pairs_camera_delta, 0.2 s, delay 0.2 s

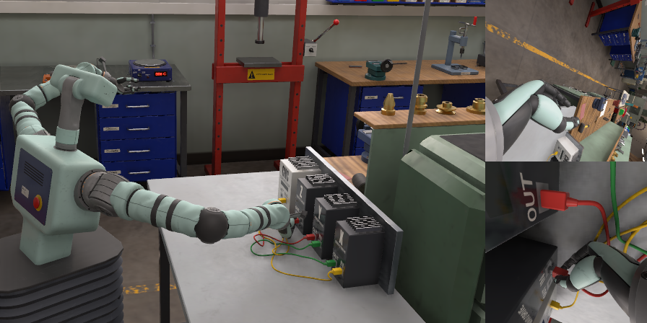R 170 200 1922, 41 -29 87, -9 93 36, 4, tips 13 27 104, 13 48 105, 5 38 53. L -429 -313 2360, 99 -12 -5, -12 -70 -71, 13, tips 13 -21 104, 13 -58 105, 5 -36 62. Base. Camera 914, 4 -93 -36

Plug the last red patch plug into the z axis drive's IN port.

R: position x=+2 y=-1 z=+0 rotation rx=+0.0 ry=+0.1 rz=+0.0 grip=-4 thumb thumb_x=+2 thumb_y=+16 thumb_z=-6 index index_x=+3 index_y=-16 index_z=-7 middle middle_x=+0 middle_y=+0 middle_z=+0 | L: position x=+0 y=+0 z=+0 grip=-1 thumb thumb_x=+0 thumb_y=+0 thumb_z=+0 index index_x=+0 index_y=+0 index_z=+0 middle middle_x=+0 middle_y=+0 middle_z=+0
